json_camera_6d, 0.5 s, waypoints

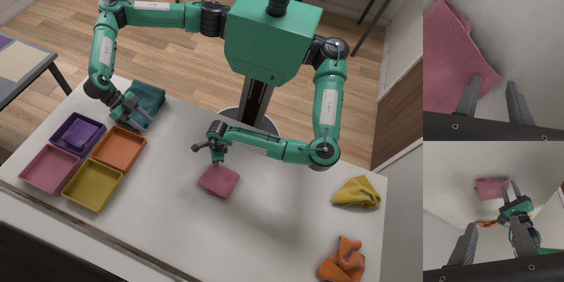R -248 -64 950, 66 59 46, 37 -80 47, 43. L 16 89 1117, -3 59 81, -16 -80 58, 35. Base. Camera 1049, 4 -50 -86
{"right": {"position": [-0.248, -0.064, 0.950], "rotation": [-0.648, 0.140, 0.749, 0.375, -0.797, 0.473], "gripper": 0.043}, "left": {"position": [0.016, 0.089, 1.117], "rotation": [-0.987, 0.108, -0.118, -0.157, -0.802, 0.577], "gripper": 0.035}, "base": [0.000, 0.000, 0.000]}

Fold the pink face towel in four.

{"right": {"position": [-0.248, -0.064, 0.950], "rotation": [-0.648, 0.140, 0.749, 0.375, -0.797, 0.473], "gripper": 0.043}, "left": {"position": [0.016, 0.096, 1.127], "rotation": [-0.987, 0.109, -0.119, -0.158, -0.801, 0.577], "gripper": 0.035}, "base": [0.000, 0.000, 0.000]}
